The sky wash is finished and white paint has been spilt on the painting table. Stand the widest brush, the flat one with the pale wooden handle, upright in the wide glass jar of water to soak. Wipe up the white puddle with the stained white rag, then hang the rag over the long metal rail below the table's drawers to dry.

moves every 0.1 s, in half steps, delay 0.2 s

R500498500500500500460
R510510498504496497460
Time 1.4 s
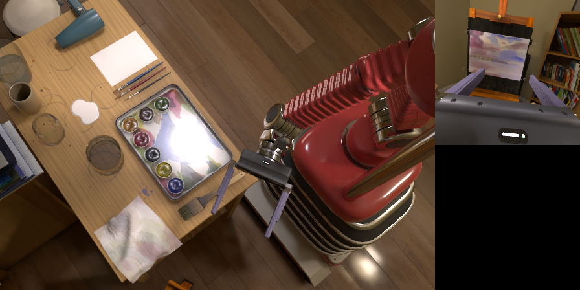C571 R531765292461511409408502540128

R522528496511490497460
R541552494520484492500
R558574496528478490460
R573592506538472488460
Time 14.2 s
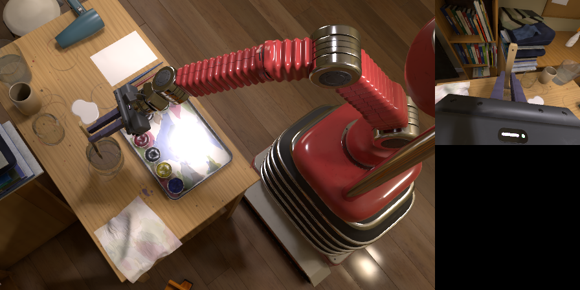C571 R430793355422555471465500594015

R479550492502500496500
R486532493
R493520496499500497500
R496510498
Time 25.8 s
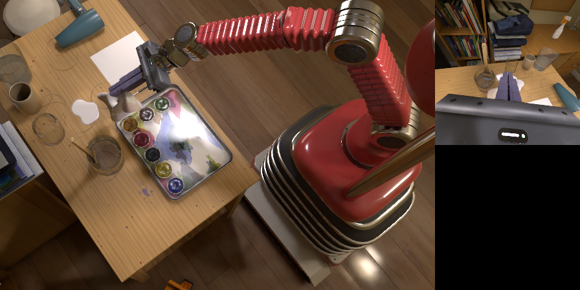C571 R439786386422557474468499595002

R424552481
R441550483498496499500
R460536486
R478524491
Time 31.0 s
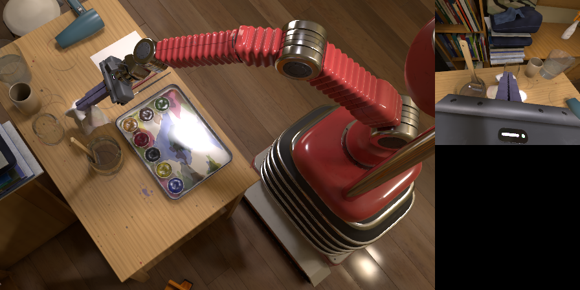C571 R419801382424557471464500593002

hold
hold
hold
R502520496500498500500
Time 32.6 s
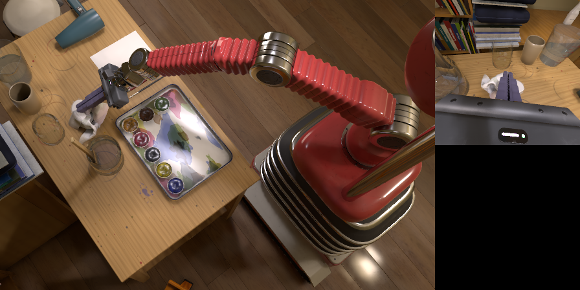C571 R411832394422557474468500595002

R483528529500504500500
R481528528500504500500
R481526528500504500500
R483522525501506503500
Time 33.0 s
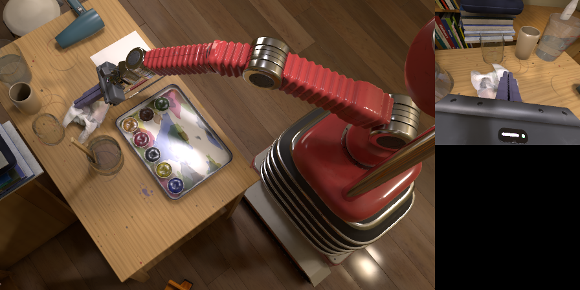C571 R407839401422558475470500595002

R484516523500506504500
R488506519500508504500
R493504514500508504500
R494502512500508504500
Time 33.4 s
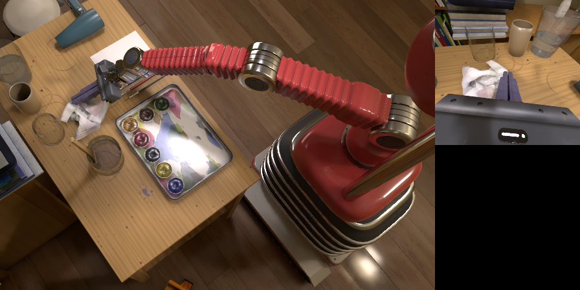C571 R403842406420556478474500597002

R494498512499508506500
R494494512499508506500
R492496512500508504500
R492498512500508504500
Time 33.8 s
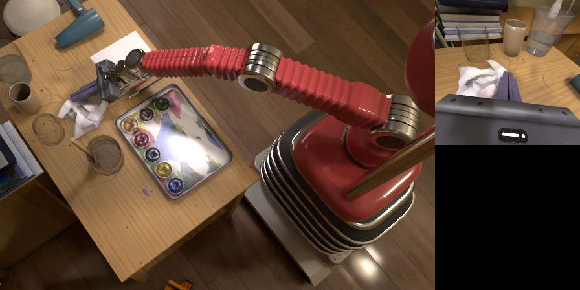C571 R402843409416552483480500598002

R494498512499508506500
R494498512499508506500
R494496512500508504500
R492496512500508504500
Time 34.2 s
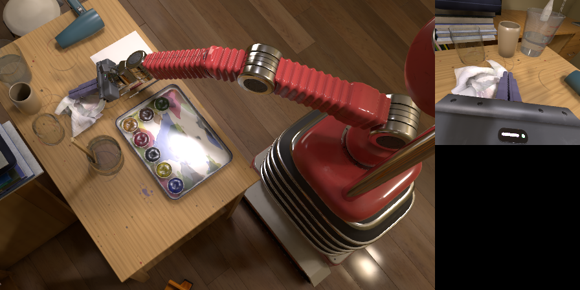C571 R400843411414549487485500599002

R491492513499508506500
R492478512500506504500
R495462509
R497452505501500498500
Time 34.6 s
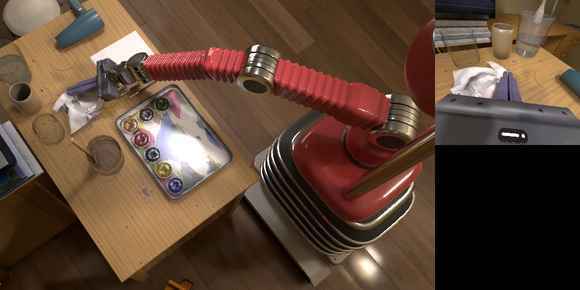C571 R398841414411546491490500600002

R498448504499498497500
R499448502500496496500
R499448502
R495446506
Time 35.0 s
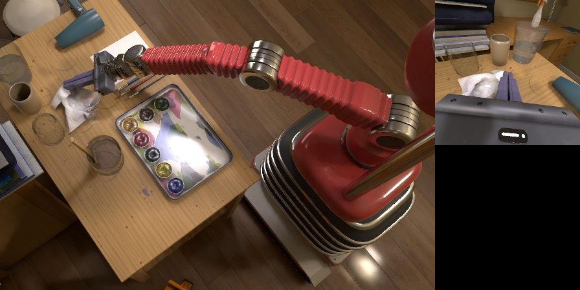C571 R398831415412547490489500599002

R491442513
R484442528499504502500
R475442541499510506500
R468444549500516509500
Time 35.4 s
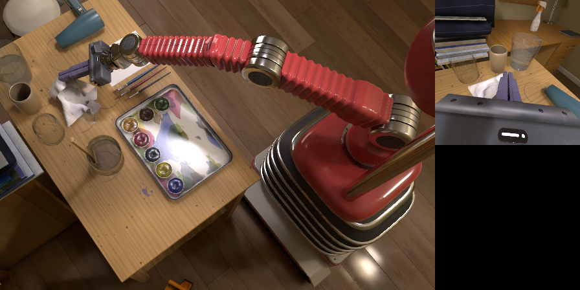C571 R396819418412548491490500599002

R467446551500518509500
R474456543500514509500
R483470529501510507500
R490484515
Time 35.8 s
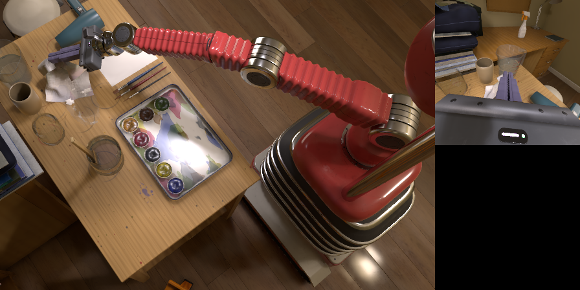C571 R390809429409542500500500600002

hold
hold
hold
hold
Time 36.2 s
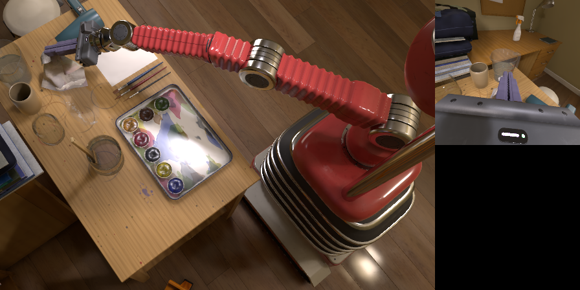C571 R388807431409541503503500600002

hold
hold
hold
hold
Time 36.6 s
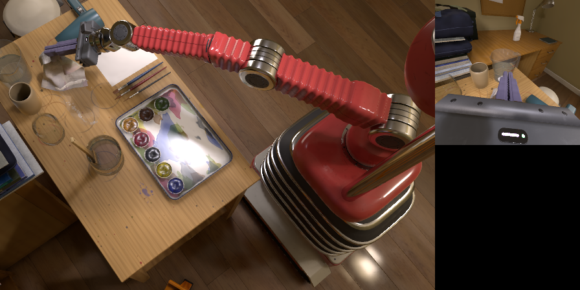C571 R388807431409541503503500600002

R499518497
R500540496
R507550486500498500500
R515548474499494497500
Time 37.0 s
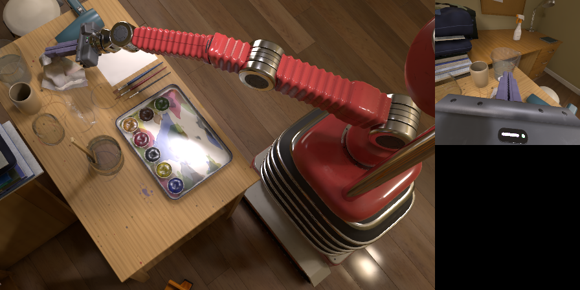C571 R388812430409541502503500600002

R522548466500494496500
R525546464500494496500
R525544464500492496500
R524544465500490496500
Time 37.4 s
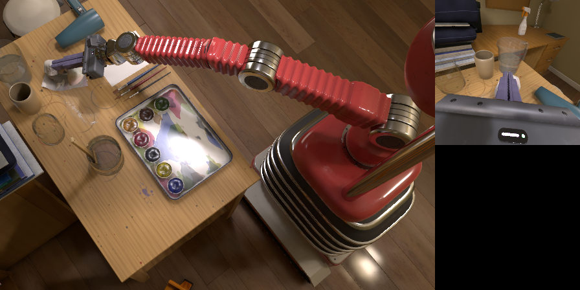C571 R392823424410543499498500600002

R524542465500490496500
R524538465501490494500
R524536467502488492500
R521534468502486492500
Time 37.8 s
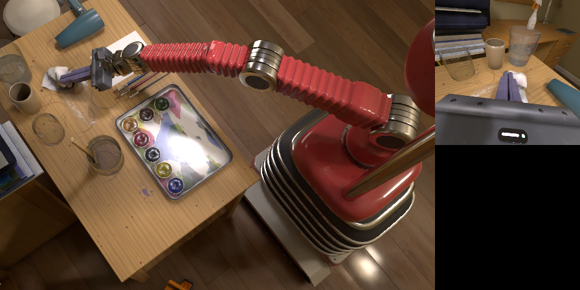C571 R397832416412546492491500600002

R521532468501484489500
R521528468501484489500
R522524471500486491500
R521520472502488492500
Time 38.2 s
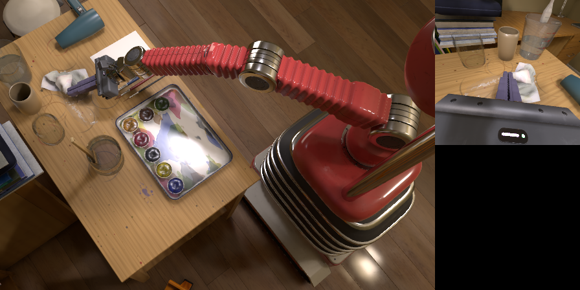C571 R402840409416552483480500598002

R518510473500492496500
R517502475499496497500
R514496478501496498500
R514496478501496498500
